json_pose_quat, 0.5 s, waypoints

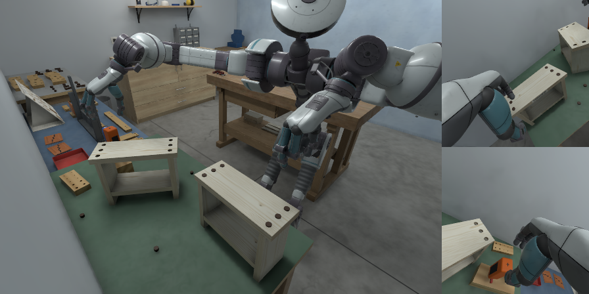R 706 -488 294, 4 -8 -100, 95 -30 6, 70, tips 21 13 153, 30 103 155, 6 103 155. L 563 208 322, 0 -1 -100, -96 28 0, 44, tips 22 -14 151, 22 -102 152, 8 -54 93. Base. Camera 1047 360 646, -65 -54 -53, -64 77 0
{"right": {"position": [0.706, -0.488, 0.294], "rotation": [0.045, 0.806, 0.589, -0.009], "gripper": 0.070, "thumb": [0.021, 0.013, 0.153], "index": [0.030, 0.103, 0.155], "middle": [0.006, 0.103, 0.155]}, "left": {"position": [0.563, 0.208, 0.322], "rotation": [0.004, 0.600, -0.800, 0.001], "gripper": 0.044, "thumb": [0.022, -0.014, 0.151], "index": [0.022, -0.102, 0.152], "middle": [0.008, -0.054, 0.093]}, "base": [0.000, 0.000, 0.000]}

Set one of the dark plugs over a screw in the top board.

{"right": {"position": [0.706, -0.488, 0.295], "rotation": [0.045, 0.806, 0.590, -0.008]}, "left": {"position": [0.562, 0.082, 0.291], "rotation": [0.005, 0.587, -0.810, 0.003], "gripper": 0.019, "thumb": [0.024, -0.032, 0.133], "index": [0.025, -0.086, 0.135]}}
